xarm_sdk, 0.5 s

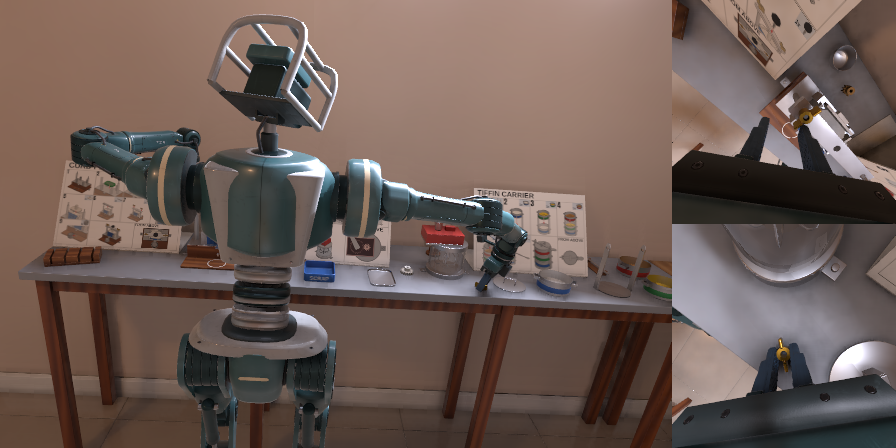R 352 -667 15, 19 24 -95, 76 -65 -1, 17. L 469 300 197, 1 0 -100, 56 -83 0, 41. Base. Camera -962 -108 690, 94 -5 -35, -2 -100 8
right.set_servo_cartesian([351.6, -666.6, 14.6, -179.4, -17.5, 49.4])
right.set_gripper_position(131)
left.set_servo_cartesian([468.7, 299.9, 197.3, 179.8, -0.7, 34.3])
left.set_gripper_position(314)
base.move(0.0, 0.0, 0.0)

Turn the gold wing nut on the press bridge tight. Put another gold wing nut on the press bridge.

right.set_servo_cartesian([351.7, -666.5, 14.5, -179.4, -17.5, 49.4])
right.set_gripper_position(68)
left.set_servo_cartesian([491.9, 327.8, 196.3, 180.1, -0.5, 34.4])
left.set_gripper_position(309)
base.move(0.0, 0.1, 0.0)
